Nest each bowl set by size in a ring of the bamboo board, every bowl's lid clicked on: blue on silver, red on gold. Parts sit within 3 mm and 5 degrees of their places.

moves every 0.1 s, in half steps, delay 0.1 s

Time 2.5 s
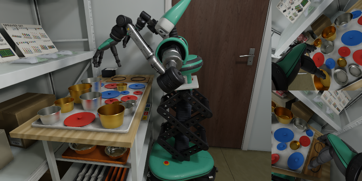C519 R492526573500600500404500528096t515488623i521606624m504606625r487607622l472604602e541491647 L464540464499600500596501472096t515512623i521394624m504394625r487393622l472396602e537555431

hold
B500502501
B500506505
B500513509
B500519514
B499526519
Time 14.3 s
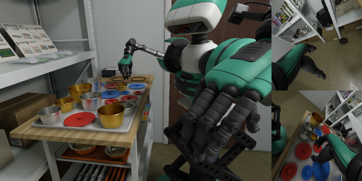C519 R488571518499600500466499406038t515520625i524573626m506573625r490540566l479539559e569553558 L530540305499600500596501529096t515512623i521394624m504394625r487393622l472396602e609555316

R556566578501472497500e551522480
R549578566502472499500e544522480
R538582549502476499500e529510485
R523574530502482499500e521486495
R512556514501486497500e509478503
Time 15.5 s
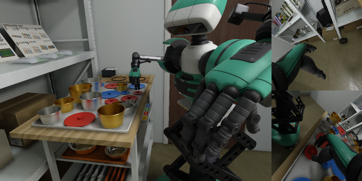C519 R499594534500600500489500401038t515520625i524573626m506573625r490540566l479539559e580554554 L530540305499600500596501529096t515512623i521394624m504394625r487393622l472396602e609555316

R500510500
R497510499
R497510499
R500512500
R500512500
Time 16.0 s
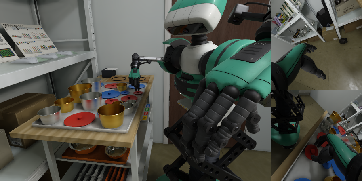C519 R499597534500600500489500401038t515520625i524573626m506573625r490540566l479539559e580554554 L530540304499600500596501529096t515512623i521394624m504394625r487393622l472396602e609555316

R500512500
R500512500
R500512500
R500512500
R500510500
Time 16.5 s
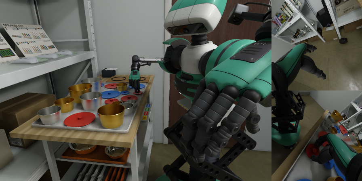C519 R499600534500600500489500401038t515520625i524573626m506573625r490540566l479539559e580554554 L530540304499600500596501529096t515512623i521394624m504394625r487393622l472396602e609555316

R500510500
R500500500
Rm501500500
hold
hold
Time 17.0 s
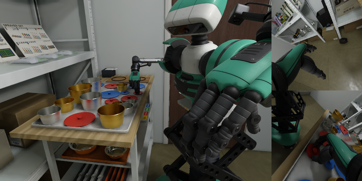C519 R499601534500600500489500401038t515520625i524573626m506573625r490540566l479539559e580554554 L530540304499600500596501529096t515512623i521394624m504394625r487393622l472396602e609555316

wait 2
R503500501
Rt500503500i500496500m500497500
R503502501t500506500i500494500m500495500
Ri500494500
Rt500505500i500494500m500495500
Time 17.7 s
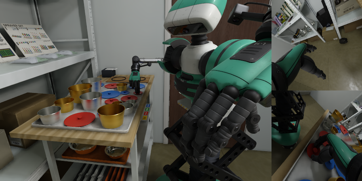C519 R499601534500600500489500401032t515522625i524569626m507569625r490540566l479539559e580554554 L530540304499600500596501529096t515512623i521394624m504394625r487393622l472396602e609555316

R500504500t500506500i500494500m500495500
Rt500506500i500494500m500495500
Rt500507499i500493499m500495500
Rt500508499i500498499m500495500
Rt500508499m499500500
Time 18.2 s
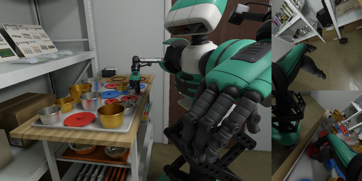C519 R499601534500600500489500401020t515527625i524562626m507563626r490540566l479539559e580554554 L530540304499600500596501529096t515512623i521394624m504394625r487393622l472396602e609555316

hold
Rt500501500m500499500
Rt501506498i499496499m500495498r500500499
R500500500t501511496i498493498m500492497r500500497l501500497
R499478498t501514496i498492498m500492497
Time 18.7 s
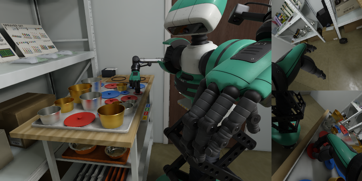C519 R499601534500600500489500401015t515532624i524561625m506562625r490540566l479539559e580554554 L530540304499600500596501529096t515512623i521394624m504394625r487393622l472396602e609555316

R495454493r500500497
R483436468501502502500i499494498r500500497l501500498
R468436442501504502500t501513496r500500497l501500498e466496514
R455446417500504500500r500500497l500500498e447498519
R447462405500504500500r500500497l500500498
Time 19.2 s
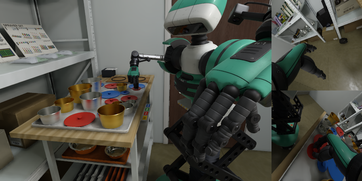C519 R495588526499600501487501401013t515532624i523560625m507561625r491540561l480539555e574552556 L530540304499600499596501529096t515512623i521394624m504394625r487393622l472396602e609555316

R444476400500504500500
R443484399500506500500r500501498l500501498
R445490397
R443494396498506501500
R443498396498506501500t500513496r499501499l500501499
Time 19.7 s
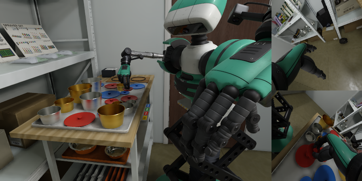C519 R481583500500600501484501401013t515532624i523560625m507561625r491540558l479540552e551545561 L530540305499600499596501529096t515512623i521394624m504394625r487393622l472396602e609555316

R444500400499506503500
R454502418
R466500439r500501499l500501499
R480500467498502501500
hold
